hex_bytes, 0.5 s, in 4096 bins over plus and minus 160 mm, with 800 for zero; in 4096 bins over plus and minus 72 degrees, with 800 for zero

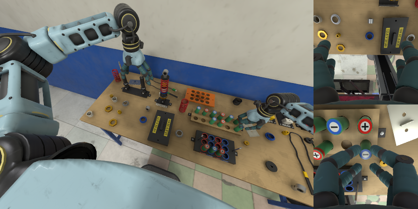R 498 554 253, -1 100 -1, 94 0 -34, 13, tips 19 -15 131, 19 15 131, -19 15 131, -19 -15 131. L -93 330 397, 0 100 0, 95 0 -32, 112, tips 19 66 131, 19 -66 131, -19 -66 131, -19 66 131. Base. Camera 1447, 0 81 58, 100 0 0

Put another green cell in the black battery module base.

7F97FE812800800800DFB8008008008008008008008008008008008007FC8017FE800800800000800800800800800800800800800800800800800800800
